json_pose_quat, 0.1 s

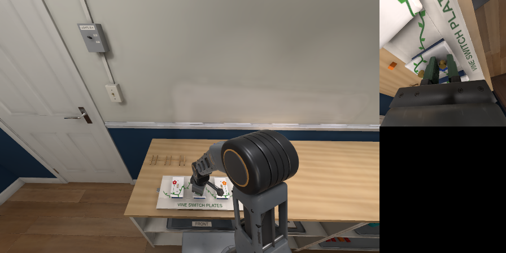R 352 117 72, -1 0 -100, -92 39 0, 21. Base. Camera 27 167 730, 80 0 -60, 1 -100 0
{"arm": {"position": [0.352, 0.117, 0.072], "rotation": [0.003, 0.551, -0.835, 0.000], "gripper": 0.021}, "base": [0.000, 0.000, 0.000]}

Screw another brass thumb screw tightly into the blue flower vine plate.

{"arm": {"position": [0.352, 0.118, 0.073], "rotation": [0.004, 0.553, -0.833, -0.001], "gripper": 0.029}}
